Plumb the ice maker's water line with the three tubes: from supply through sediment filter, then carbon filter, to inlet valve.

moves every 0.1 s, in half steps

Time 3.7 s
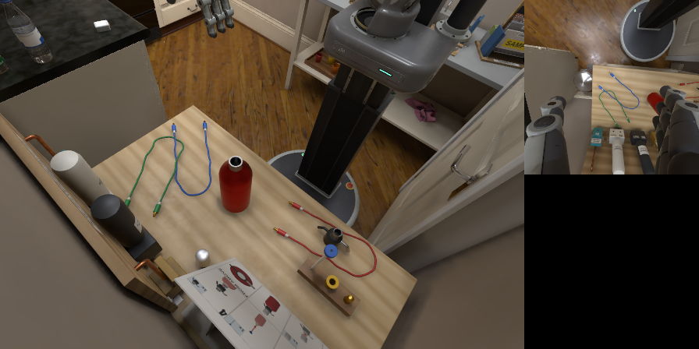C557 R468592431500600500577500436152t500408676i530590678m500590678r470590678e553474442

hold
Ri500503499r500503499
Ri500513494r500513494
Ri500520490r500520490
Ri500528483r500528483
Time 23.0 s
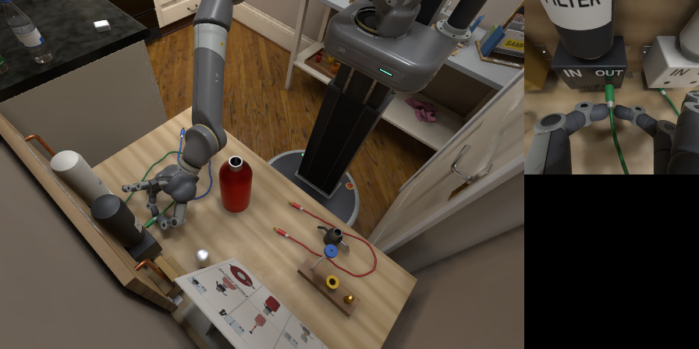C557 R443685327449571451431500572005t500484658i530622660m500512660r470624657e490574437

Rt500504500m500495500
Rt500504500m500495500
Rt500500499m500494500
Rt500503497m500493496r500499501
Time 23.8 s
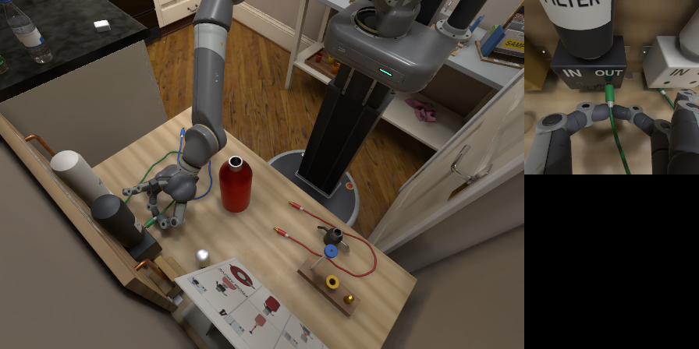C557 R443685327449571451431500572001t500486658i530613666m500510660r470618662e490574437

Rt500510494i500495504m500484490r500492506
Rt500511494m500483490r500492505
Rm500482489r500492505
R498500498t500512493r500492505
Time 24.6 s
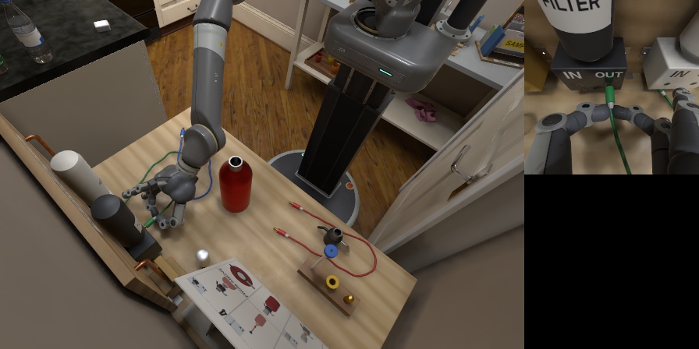C557 R442685327449571451431500572000t500486657i530608671m500510659r470598674e489574437

R485490480t500518489i500498501m500471480r500496502e497492482
R480492479t500520488i500495503m500469477e498492478
R476492478i500494503m500469478e498496478
R474492478t500519489
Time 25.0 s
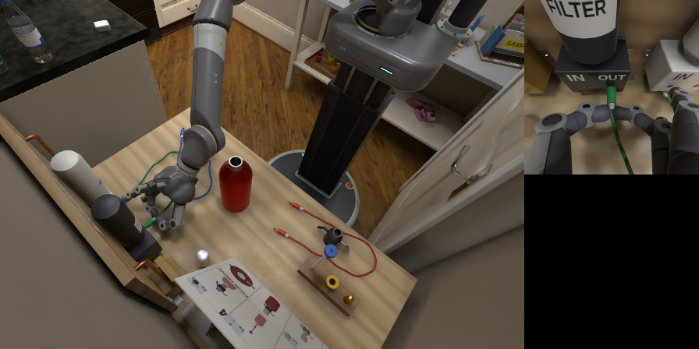C557 R443684325450571451431501572000t500487655i530602673m500510657r470595676e489574435

Ri500497501
R474492478i500496502m500469480
Ri500495502
hold
Ri500497501
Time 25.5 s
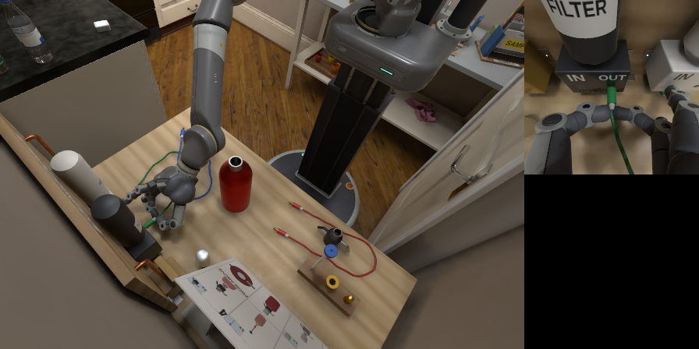C557 R443684325450571451431501572000t500487654i530595676m500510657r470595676e489574436

hold
R472492478
R470492481
R470490479
R470488477
R471488474
R471490472
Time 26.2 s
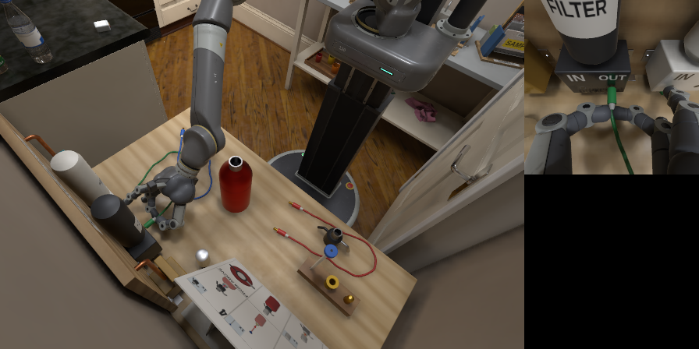C557 R443684325450571451431501572000t500488654i530595676m500510657r470595676e489574435

R471492470
R469494473t500518491
R467494473
R465490473
hold
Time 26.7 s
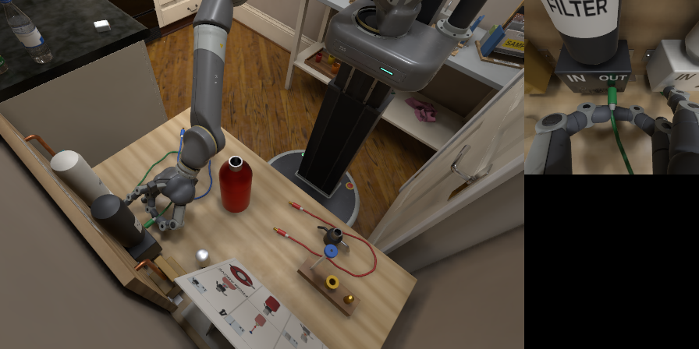C557 R443685325450571450430501572000t500488653i530595676m500510656r470595676e489575435

hold
R472490480t500515493i500503499m500472484r500503499
R480488487t500506499i500514493m500485494r500513493
R487490494t500496503i500521487m500502502r500521488
R494490499t500492503i500523484m500508503r500526483
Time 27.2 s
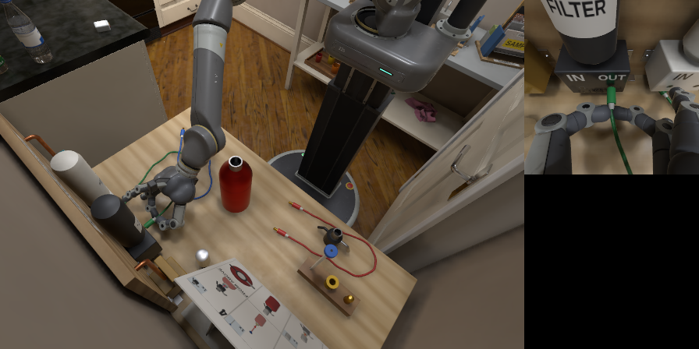C557 R443684326449571451431501572001t500486655i530607670m500511657r470606670e489574436

R498494500t500492503i500516489m500510503
R500500502t500492503i500509493m500509502r500510492
R503504504t500493504i500505496m500503501
R503504506t500497502
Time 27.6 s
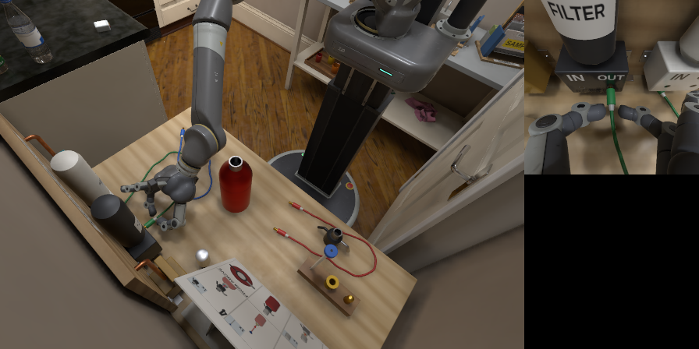C557 R443684326449571451431500572019t500478658i530621660m500520660r470624657e489574437

Rt500501500i500505496m500498500
R502500502
Ri500502498m500499500
hold
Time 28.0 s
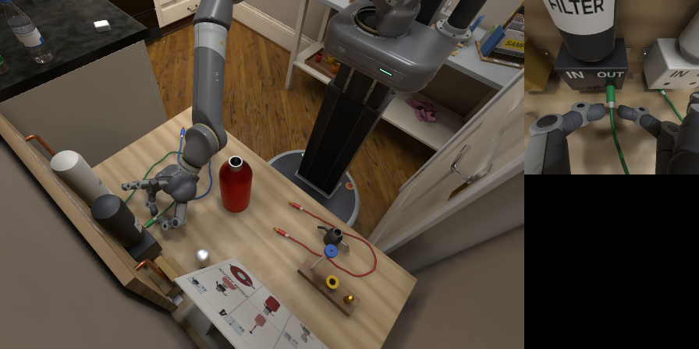C557 R443684327449571451431500572017t500479658i530625657m500519660r470625657e490574437

hold
R498496502
R498494502
R500496502
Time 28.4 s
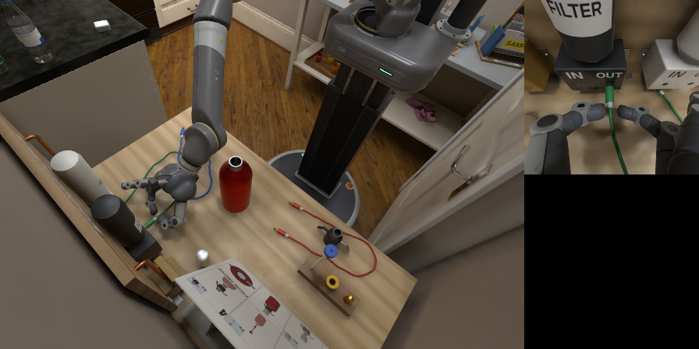C557 R443683327449571451431500572016t500479658i530625657m500519660r470625657e489573438

hold
hold
Rt500504500m500496500
Rm500495500
Rt500504500m500495500
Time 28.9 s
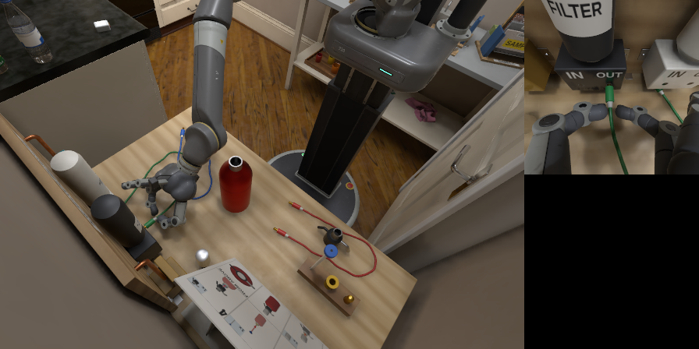C557 R443683327449571451431500572010t500482658i530625657m500515660r470625657e490573438

Rt500504500m500495500
Rt500504500m500495500
Rt500504500m500495500
Rt500498500m500495500
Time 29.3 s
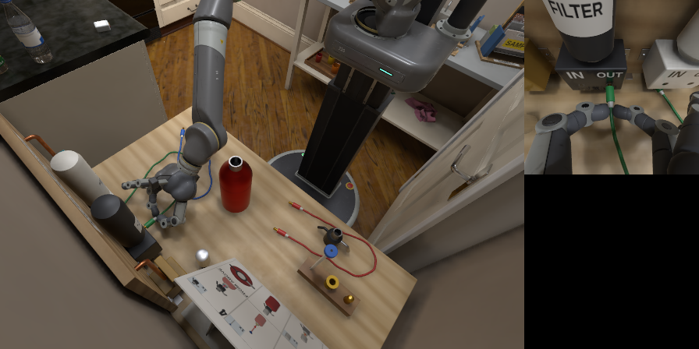C557 R443683327449571451431500572003t500485659i530625657m500511661r470625657e489573438

Rm500494499
Rt500498499m500494499
Rm500494499
Rt500506497i500499501m500493495r500499500
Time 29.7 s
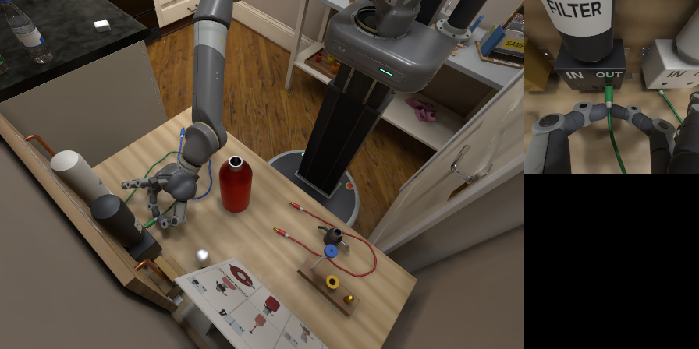C557 R443683327449571451431500572002t500482658i530625657m500507661r470625657e490573438

Rt500514493i500494505m500482487r500496503
Rt500516491i500493506m500480485r500494505
Ri500493506m500479485r500492506
Rt500516491i500492506m500478484r500492506
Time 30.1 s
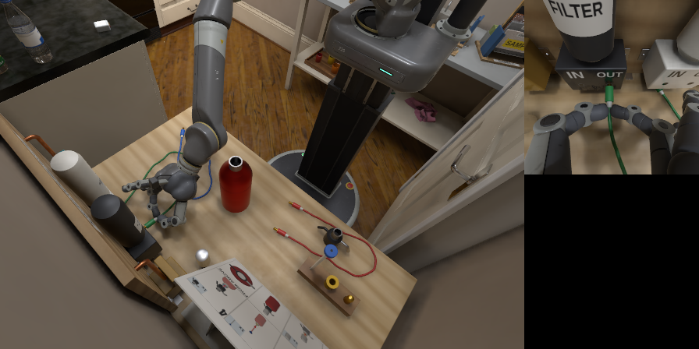C557 R443683327449571451431500572001t500483658i530618663m500508661r470617663e489573438

Ri500492506m500477483r500492506
R496500499t500517490m500476482r500492505
R495500497i500494504m500475482r500492505
R493500495t500518489m500474481r500492505
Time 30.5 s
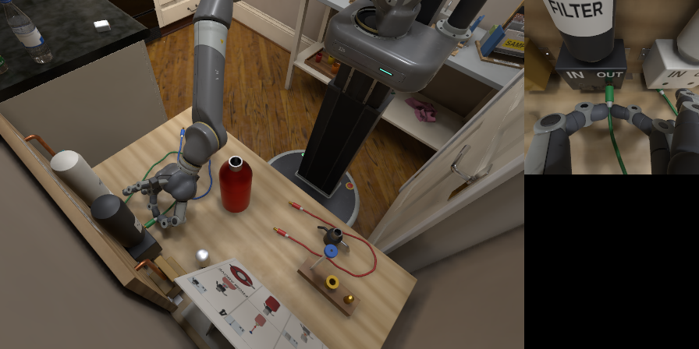C557 R443683327449571451431500572001t500484659i530610669m500508661r470608669e490573438

R490500489
R485500482i500496502m500473480r500495503
R480498477
R480500475t500519488i500495502m500472478r500497502
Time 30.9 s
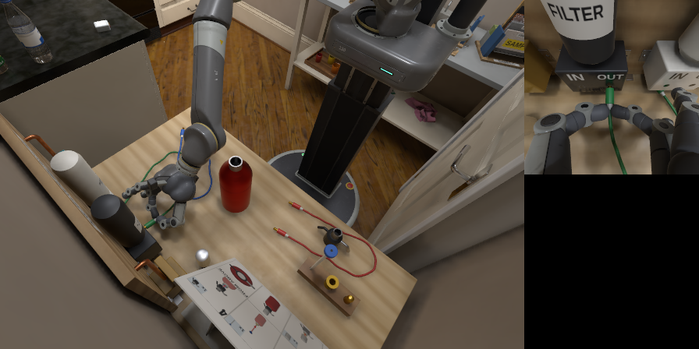C557 R443683326450571451431500572001t500484657i530605671m500509661r470602673e489573436

R478500475i500495503m500471478
R475500474
R473500474t500519489i500496502m500469477r500498501
R473500472
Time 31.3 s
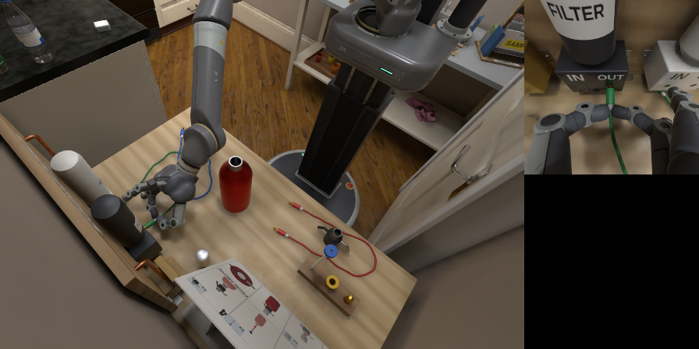C557 R443684326450571451431501572002t500485656i530599674m500510660r470600674e489573435

Rt500520489i500497501m500467476r500498501
hold
Ri500498501m500466475r500497501
hold
R473498474t500520488
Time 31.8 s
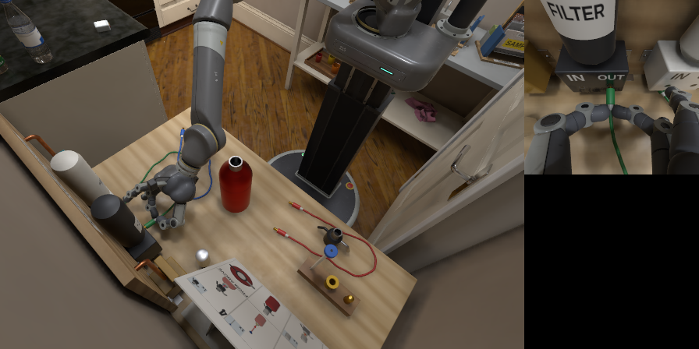C557 R443684326449571451431501572002t500485656i530597675m500510660r470597675e489573435

R480498479t500515492i500506497m500474482r500507496e498502486
R486498486t500504498i500517490m500492494r500517490e499500494
R493500493t500496501i500522487m500506499r500522487e500498498
R500502498t500494502i500519487m500509500r500520487e500500502
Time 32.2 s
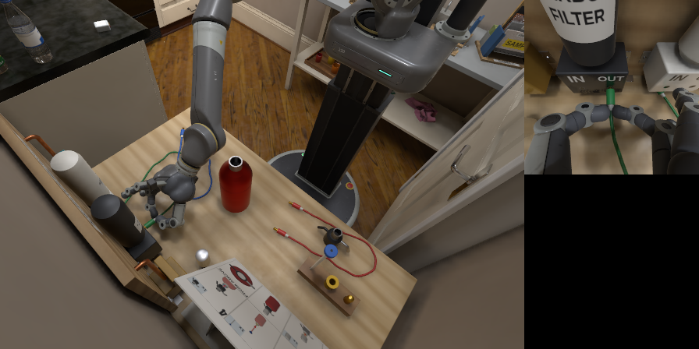C557 R442683326449571451431500572002t500485655i530611667m500511659r470612667e489573436

R502506502t500493503i500513490m500509501r500513490e500502502
R501506504i500505495m500508501e500502502
R501506506t500498501m500502500e503508504
R501506506i500504496m500499500
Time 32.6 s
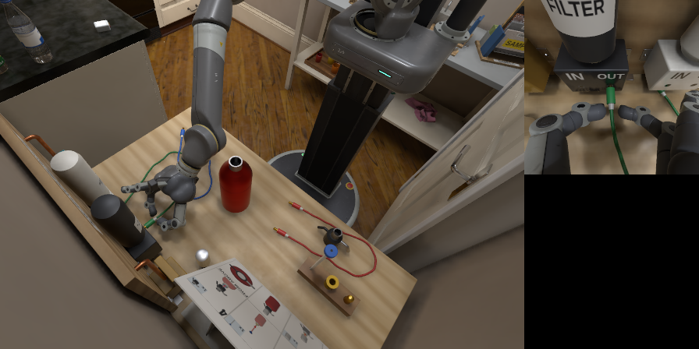C557 R443684326449571451431500572017t500479658i530621660m500520660r470624658e489574437

Ri500503497
R502504500t500501500i500503497
hold
Ri500503497
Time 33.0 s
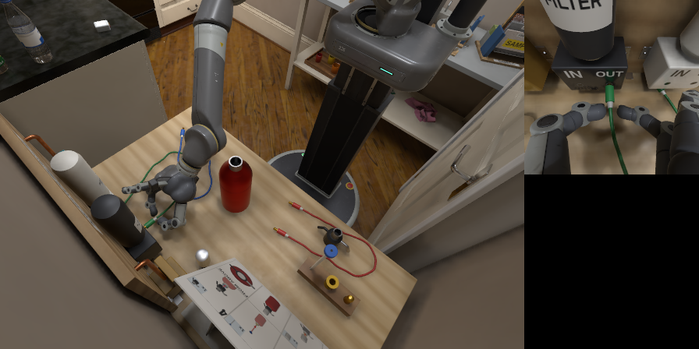C557 R443685327449571451431500572015t500480658i530618663m500518660r470624657e490575437

Rt500504500i500507494m500496500
Rt500505500m500495500
Rm500495500
R498498500t500504500i500503497m500495500
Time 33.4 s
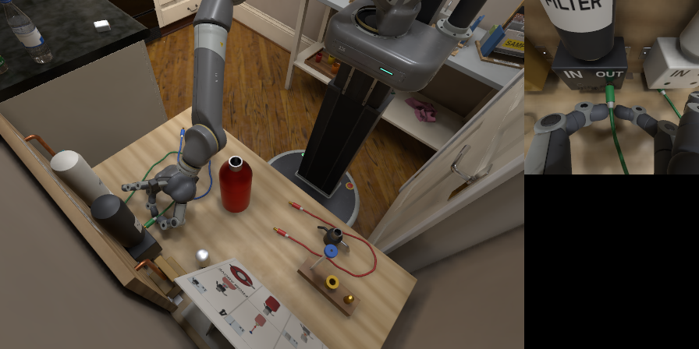C557 R443685327449571451431500572006t500484658i530624658m500514660r470624657e490575437

R498498498t500504500m500495500
Rm500495500
R498498498t500498500m500495500
R497498496t500503498i500502498m500493497
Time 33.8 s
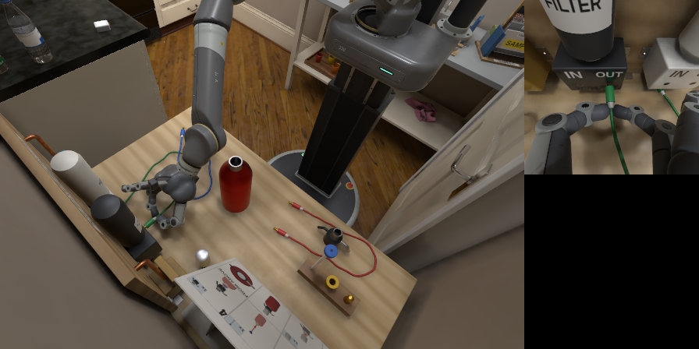C557 R443684327449571451431500572003t500484658i530621660m500511661r470624657e490574437

R495498493t500512493i500499500m500481488r500497503
R492498489t500520487i500496503m500472478r500493506
R488496488t500521486i500494505m500469476r500491508
R481496485t500520487i500495504m500470477r500492506
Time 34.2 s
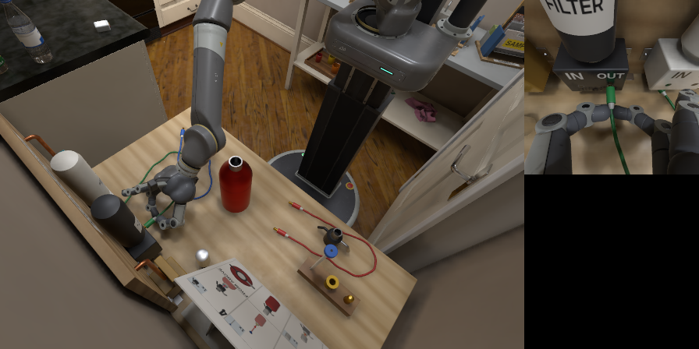C557 R443684326450571451431501572001t500486656i530613667m500510658r470618663e490574436

R477496482t500519488i500496503m500469478r500492506
R474494478i500496503r500494505
R470492477t500519489
R472490478i500497502r500499500
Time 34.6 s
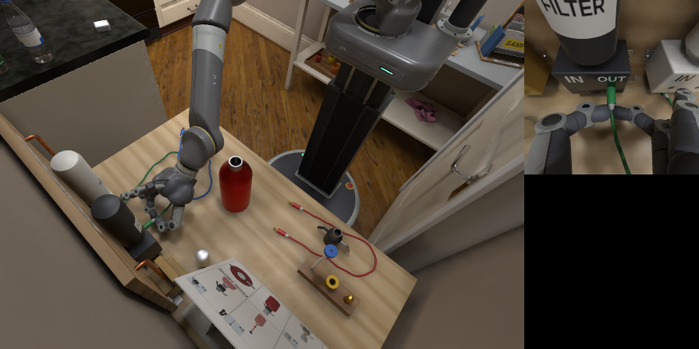C557 R442685325450571451431501572001t500487655i530610669m500510658r470608670e489574434

R470490477m500470480r500498501
R468490477r500495503
Rr500494503
R468488477r500495503
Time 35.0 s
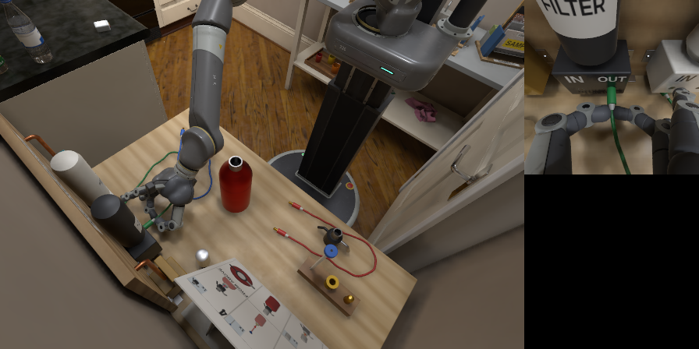C557 R442685325450571451430501572001t500487655i530608670m500511657r470603673e489574434

Rr500496502
Rr500496502
Rr500497501
R470488479t500518491m500470481
R477488484t500511495i500504497m500479489r500506497
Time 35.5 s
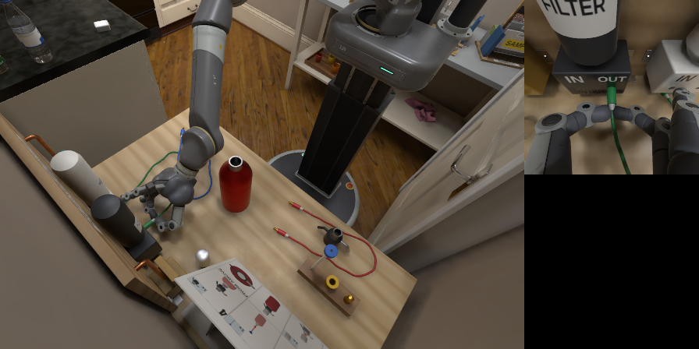C557 R442685325450571451430501572001t500487655i530608670m500511657r470599675e489574434

R487488492t500497501i500512491m500498499r500516490
R495488497t500486504i500511492m500513503r500522485
R502486502t500485504i500510492m500517503r500519486
R509472507t500484505i500507494m500517503r500512490
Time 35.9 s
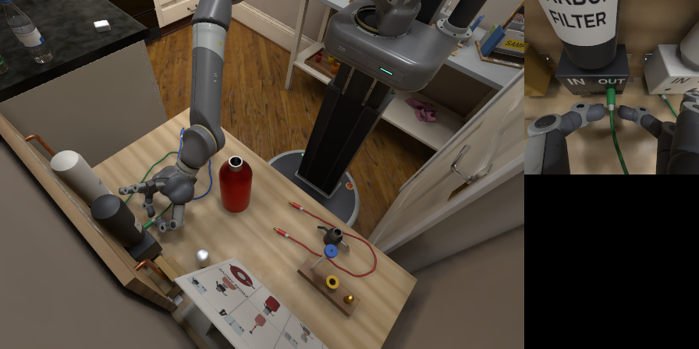C557 R442683325449571451431500572023t500476658i530619662m500522660r470621660e489573436

R511458516502500498500t500492501m500507501r500506495e499460518
R502438536504494499500t500498499i500505496m500501500e499430533
R492436560508488501500i500504496e506404536
R467462582514480500500i500502498e510402527
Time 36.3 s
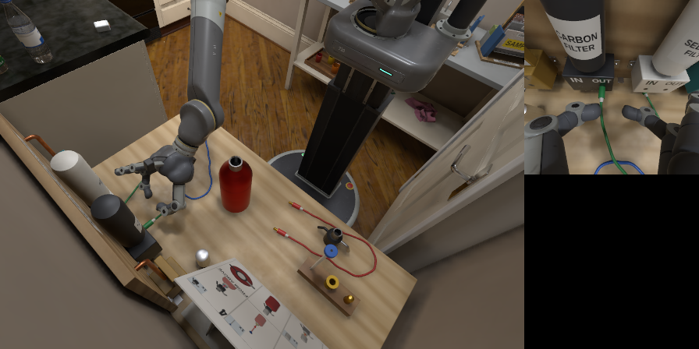C557 R442671333451572451428498569032t500471658i530623658m500526660r470625657e490559442

R443492595518474501500
R425508596518470501500
R420516592518468501500
R427530575516470501500
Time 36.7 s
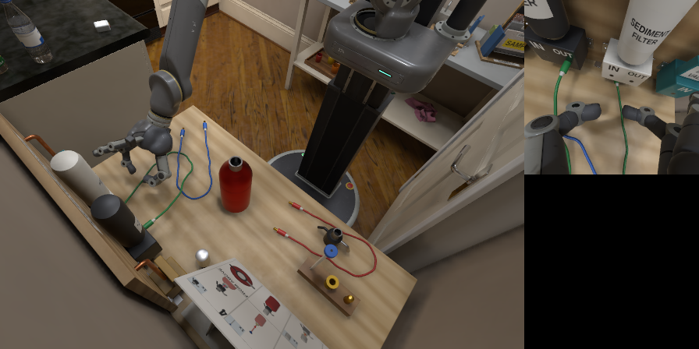C557 R426673356462579451413487548031t500472658i530624657m500526660r470625657e492544442

R442548554514478502500
R466556530508488501500
R486548512504494501500
R499528504
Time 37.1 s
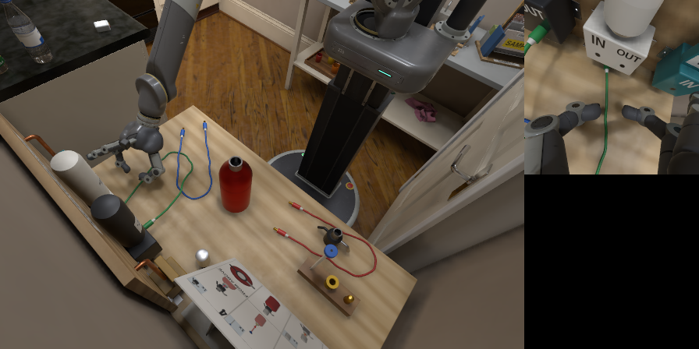C557 R419684362466581452409485539031t500472658i530624657m500526660r470625657e490551437

hold
R502500498500502500500
hold
R500500500
hold
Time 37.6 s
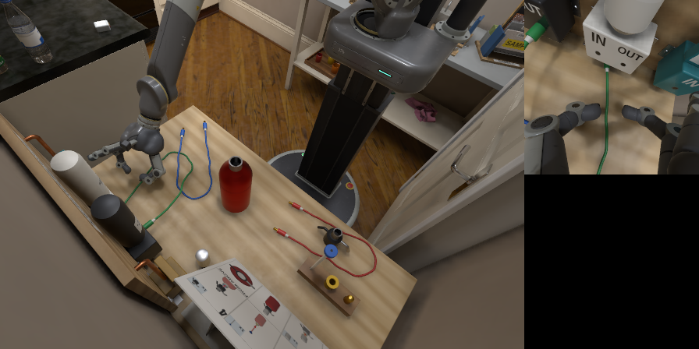C557 R419684361466581452409485539031t500472658i530624657m500526660r470625657e490552437

R500502500t500504500m500495500
R500508498
R502522498t500504500m500495500
R502538498t500503500m500495500
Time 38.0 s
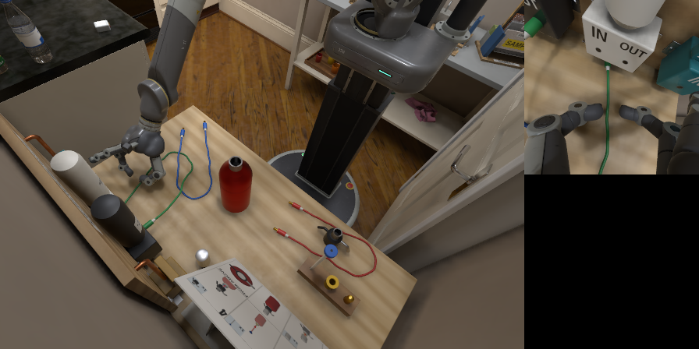C557 R420687361466581453409485539023t500475658i530624657m500522660r470625657e489554436

R500542498t500503500m500495500
R500536500t500503500m500495500
R500524500t500504500m500495500
R500512500t500504500m500495500
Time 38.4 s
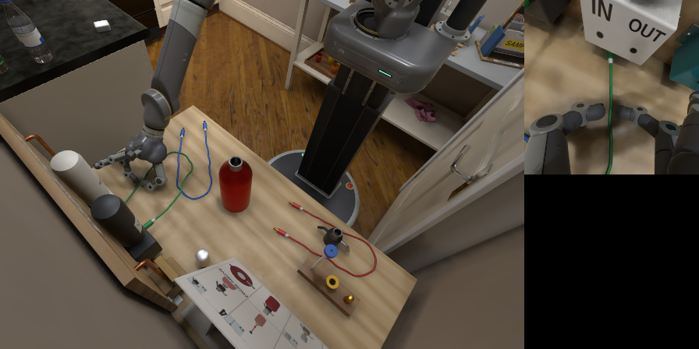C557 R420695361466581452409485539013t500479658i530624657m500515660r470625657e489562436

R498504500t500504500m500495500
Rt500504500m500495500
Rt500504500m500495500
Rt500504500m500495500
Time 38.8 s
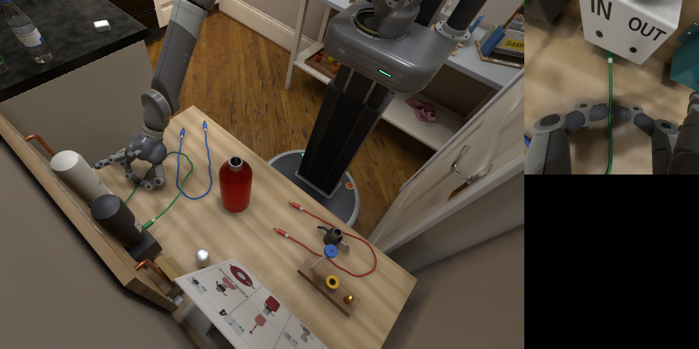C557 R419695361466581452409485539003t500483658i530624657m500509660r470625657e489562436

R500502500t500505500
Rt500505500
Rt500505500m500498500
Rt500505500m500495500
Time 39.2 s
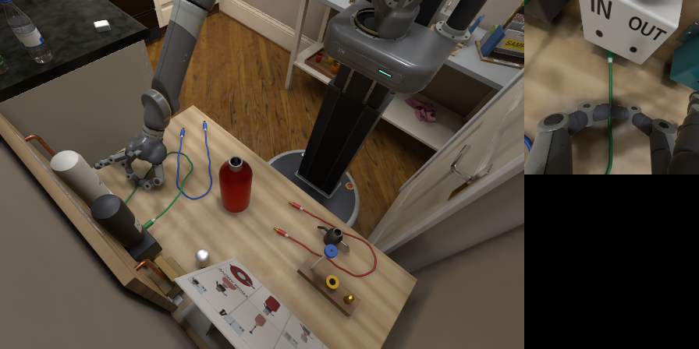C557 R419695361466581453409485539000t500487658i530624657m500507661r470625657e489562436

Rt500505500
R501494504t500504497m500493496r500499501
R504480510500502500500t500513491i500494505m500481486r500494505
R506470523500506500500t500520485i500493506m500470475r500493506
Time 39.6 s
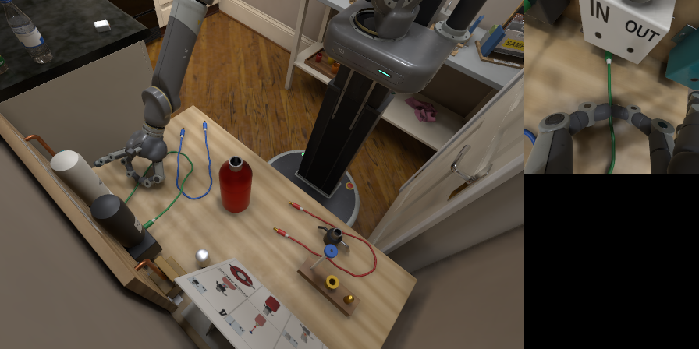C557 R420692363465581453410485541000t500488659i530622659m500507662r470622659e489560438

R511472543500512500500t500523483i500493506m500467472r500492506
R514484559500514500500i500492506r500492506
R515494564500516500500i500492506m500466471r500492506
R516500562500516500500i500492506r500492505
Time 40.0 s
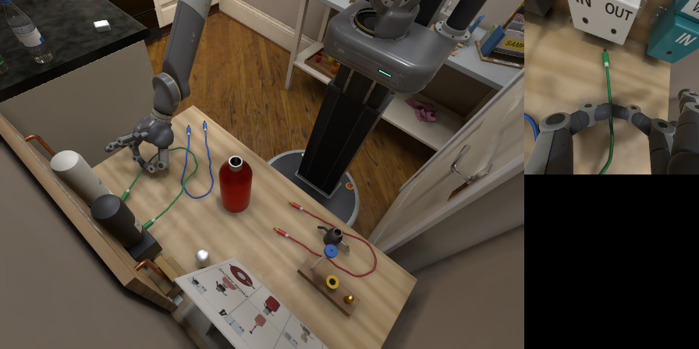C557 R422689374460581457414484549000t500489660i530614666m500507662r470614666e491556449

R516504562500516500500i500492505r500492505
R516506558500514500500i500492505r500492505
R513512555500512500500i500494504r500492505
R511514541500510500500i500494504r500492505
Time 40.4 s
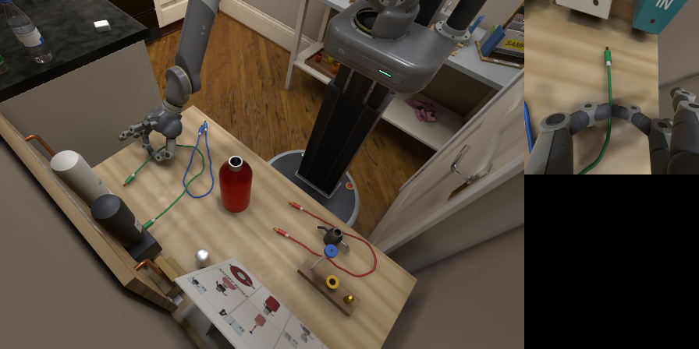C557 R426691388455581462421484559000t500489660i530604672m500507662r470603672e495557461

R509514527500508500500i500496502r500492504
R505512515i500499500
Ri500500499
Ri500498501r500497501
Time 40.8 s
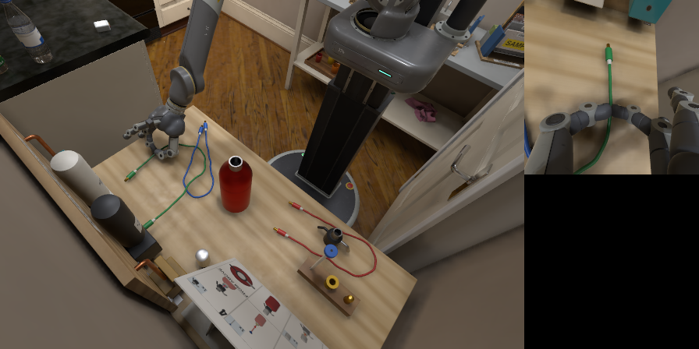C557 R427693391454581463423484561000t500489660i530601674m500507662r470596676e496560465

R500500502i500496502
Ri500495502
Rt500519484i500499500m500470474r500502499
Rt500506492i500512493m500487487r500510495
Rt500490497i500524485m500510496r500518490
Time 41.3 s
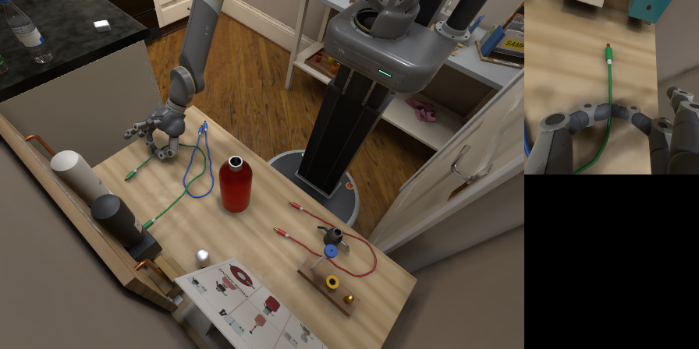C557 R427693391454581463423484561000t500488659i530600674m500507662r470598675e497559465

Rt500484500m500519499r500522486
Rt500482502i500515488m500521501r500519487
Rt500489501i500508493m500513502r500513490
Rt500496500m500504500
